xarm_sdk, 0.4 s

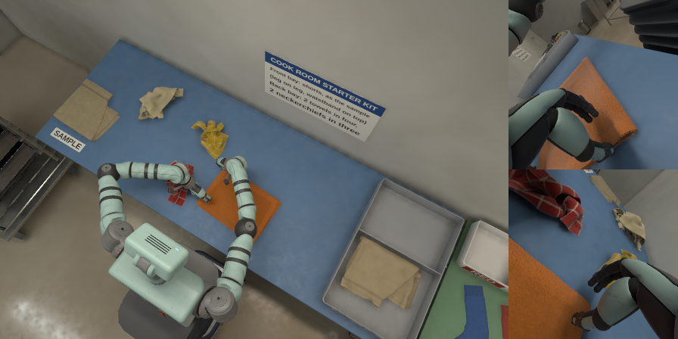R 592 119 41, 2 -4 -100, 19 98 -3, 43, tips 13 12 105, 18 67 105, 3 67 105. L 414 130 42, 0 -4 -100, -3 100 -3, 43, tips 13 -12 104, 18 -67 105, 3 -68 105. Base. Camera 162 -356 1707, 28 20 -94, 52 -85 -2
right.set_servo_cartesian([592.3, 118.6, 41.5, -178.1, 1.6, 169.0])
right.set_gripper_position(455)
right.move_thumb(12.5, 11.5, 104.6)
right.move_index(18.0, 67.2, 105.1)
right.move_middle(3.3, 67.3, 105.1)
left.set_servo_cartesian([414.0, 129.8, 41.9, -178.0, -0.1, -178.5])
left.set_gripper_position(456)
left.move_thumb(12.7, -11.6, 104.3)
left.move_index(17.6, -67.0, 105.0)
left.move_middle(3.3, -67.7, 105.0)
base.move(0.0, 0.0, 0.0)

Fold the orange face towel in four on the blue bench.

right.set_servo_cartesian([589.5, 118.3, 21.8, -174.3, 4.5, 167.3])
right.move_thumb(12.7, 11.5, 104.6)
right.move_index(18.0, 67.4, 105.1)
right.move_middle(3.3, 67.4, 105.1)
left.set_servo_cartesian([412.5, 129.4, 22.0, -174.5, 0.1, -179.5])
left.set_gripper_position(461)
left.move_thumb(12.8, -11.2, 104.3)
left.move_index(17.6, -67.2, 105.0)
left.move_middle(3.3, -68.2, 105.0)
